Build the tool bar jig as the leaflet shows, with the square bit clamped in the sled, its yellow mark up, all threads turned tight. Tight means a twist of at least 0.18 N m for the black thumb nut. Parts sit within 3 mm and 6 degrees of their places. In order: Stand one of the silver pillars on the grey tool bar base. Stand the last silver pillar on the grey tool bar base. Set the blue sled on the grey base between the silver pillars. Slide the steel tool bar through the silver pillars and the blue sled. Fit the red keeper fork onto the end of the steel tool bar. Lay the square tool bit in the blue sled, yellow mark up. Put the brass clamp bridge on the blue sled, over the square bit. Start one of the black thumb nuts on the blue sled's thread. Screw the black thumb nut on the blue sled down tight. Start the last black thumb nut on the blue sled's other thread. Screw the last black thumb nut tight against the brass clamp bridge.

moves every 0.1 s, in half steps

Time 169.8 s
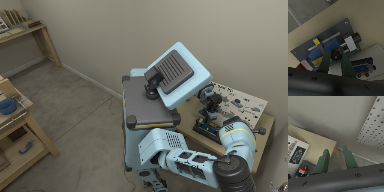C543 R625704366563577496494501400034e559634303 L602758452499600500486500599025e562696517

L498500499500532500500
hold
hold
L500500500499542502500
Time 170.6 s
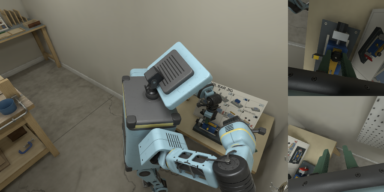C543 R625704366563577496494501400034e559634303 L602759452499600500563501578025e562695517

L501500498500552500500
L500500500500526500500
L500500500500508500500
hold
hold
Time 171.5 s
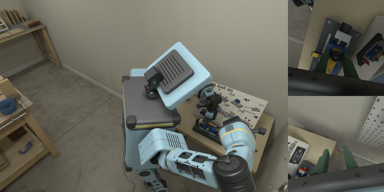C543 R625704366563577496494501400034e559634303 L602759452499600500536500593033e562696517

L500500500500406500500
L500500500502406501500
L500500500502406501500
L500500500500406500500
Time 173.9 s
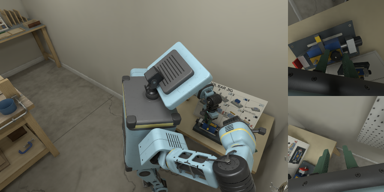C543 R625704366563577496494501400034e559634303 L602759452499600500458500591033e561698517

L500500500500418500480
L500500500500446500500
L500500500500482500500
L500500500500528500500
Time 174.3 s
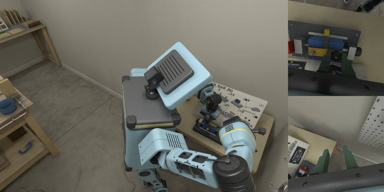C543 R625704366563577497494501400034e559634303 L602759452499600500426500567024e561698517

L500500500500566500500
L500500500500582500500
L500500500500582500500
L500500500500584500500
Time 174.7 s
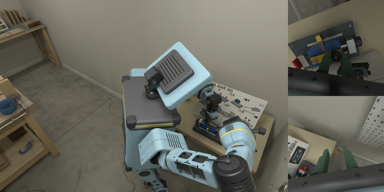C543 R625704366563577496494501400034e559634303 L602759452499600500471500596025e562696517

L500500500500584500500
L500500500500572500500
L500500500500556500500
L500500500500532500500
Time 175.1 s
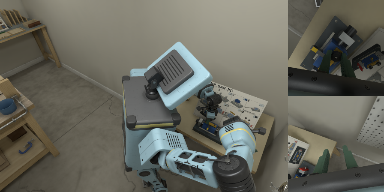C543 R625704366563577496494501400034e559634303 L602759452499600500524500597023e562695517

hold
hold
L500500500500542500500
L500500500500578500500
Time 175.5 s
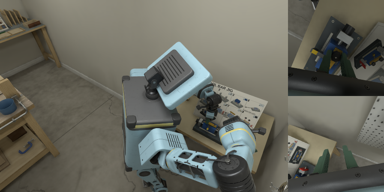C543 R625704366563577496494501400034e559634303 L602759452499600500539500592024e562695517

L500500500499574502500
L500500500499550502500
L500500500500526500500
hold
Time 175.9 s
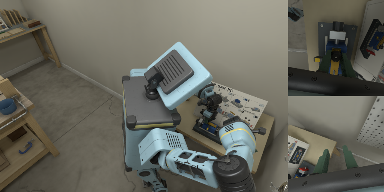C543 R625704366563577496494501400034e559634303 L602759452499600500571501570024e562694516

hold
L500500500500460500510
L500500500500420500509
L500502500500408500500
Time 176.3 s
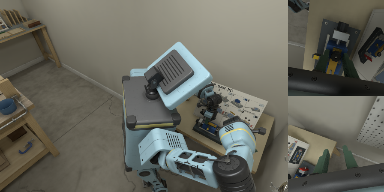C543 R625704366563577497494501400034e559634303 L602759452499600500548501588033e562695517

L500500500500406500500
L500500500500406500500
L500500500502406501500
L500500500502406501500e501500498
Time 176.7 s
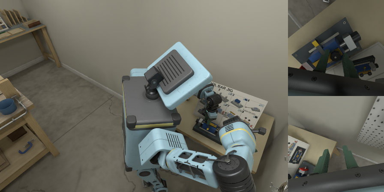C543 R625704366563577496494501400034e559634303 L602759452499600500479500598033e562697517

L500500500500406500500
L500500500500406500500
L500500500500412500480
L501498498501442498500
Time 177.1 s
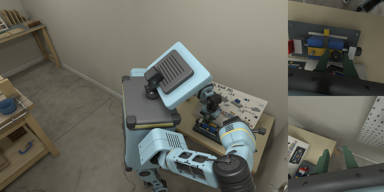C543 R625704366563577496494501400034e559634303 L602759452499600500421499561031e561698517

L500500500500482500500
L500502500500530500500
L500502500500566500500
L498502499500580500500
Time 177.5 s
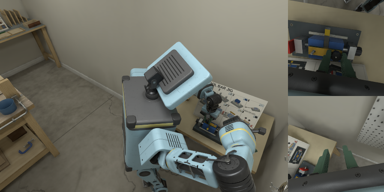C543 R625704366563577496494501400034e559634303 L602759452499600500431500572025e561698517

L500502500500584500500
L500500500500584500500
L500500500500582500500
L500500500500572500500
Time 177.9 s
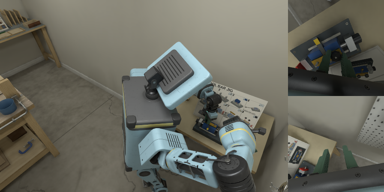C543 R625704366563577496494501400034e559634303 L602759452499600500486500599025e562696517

L500500500500558500500
L500500500500532500500
L500500500500510500500
hold
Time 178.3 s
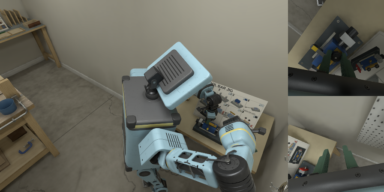C543 R625704366563577496494501400034e559634303 L602759452499600500513500599023e562696517

hold
L500500500500462500510
L500500500500426500500
L502500501500412500500
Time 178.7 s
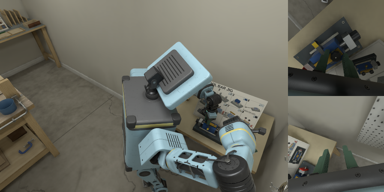C543 R625704366563577497494501400034e559634303 L602759452499600500486500599033e561696517

L500500500500412500500
L500500500502412501500
L500500500502416501480e501500498
L500500500500446500500
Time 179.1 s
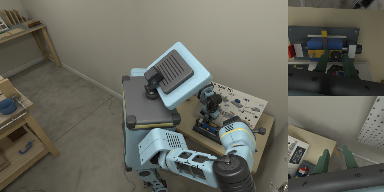C543 R625704366563577496494501400034e559634303 L602759452499600500428499569031e561698516

L500500500
L500500500500528500500
L500500500500566500500
L500500500500582500500
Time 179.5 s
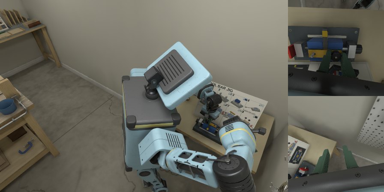C543 R625704366563577496494501400034e559634303 L602759452499600500440499580024e561697516

L500500500500584500500
L500500500500584500500
L500500500499584502500
L500500500499572502500
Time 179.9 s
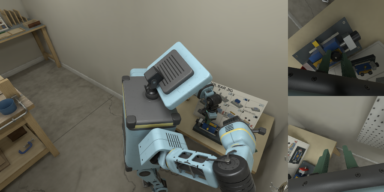C543 R625704366563577496494501400034e559634303 L602759452499600500498500600025e562696516

L500500500500556500500
L500500500500532500500
hold
hold
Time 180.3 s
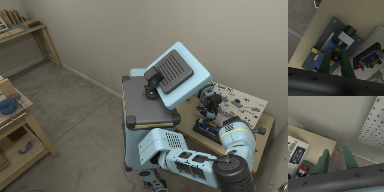C543 R625704366563577496494501400034e559634303 L602759452499600500524500597023e562695516

L500500500500464500510
L500500500500426500500
L502500501500412500500
L500502500500412500500
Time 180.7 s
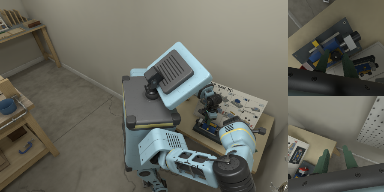C543 R625704366563577496494501400034e559634303 L602759452499600500480500598033e562696517

L498502499500412500500
L500500500502418501480
L500498500502446501500
L500500500500484500500
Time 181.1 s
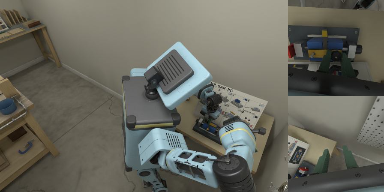C543 R625704366563577496494501400034e559634303 L602759452499600500431499572024e561698516

L500500500498528499500
L500500500500564500500
L500500500500580500500
L498500499500584500500
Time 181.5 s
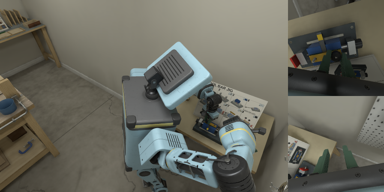C543 R625704366563577497494501400034e559634303 L602759452499600500462500593025e561697517

L500500500500586500500
L500500500500584500500
L500500500498572499500
L500500500500556500500
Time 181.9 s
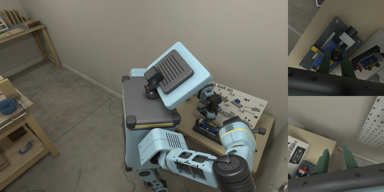C543 R625704366563577496494501400034e559634303 L602759452499600500522500598023e561696517

L500500500500532500500
hold
hold
L500500500500464500510e502496499
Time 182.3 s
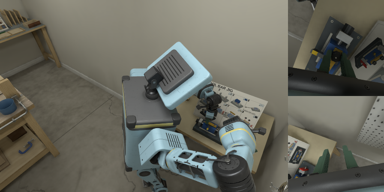C543 R625704366563577496494501400034e559634303 L602759452499600500535500594023e562696517

L500500500500426500500
L500500500500414500500
L500500500500412500500
L500500500500412500500
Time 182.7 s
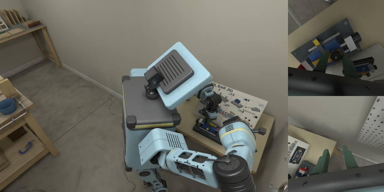C543 R625704366563577496494501400034e559634303 L602759452499600500475500597033e561696517

L500500500502418501480
L500500500500446500500
L500500500500484500500
L501500502500530500500
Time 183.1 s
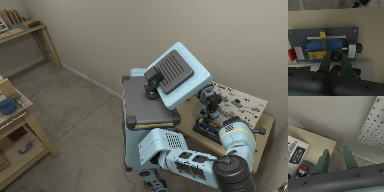C543 R625704366563577497494501400034e559634303 L602759452499600500439500580023e561698517

L502500501500570500500
L500500500500586500500
L498500499500588500500
L498500499500574500500
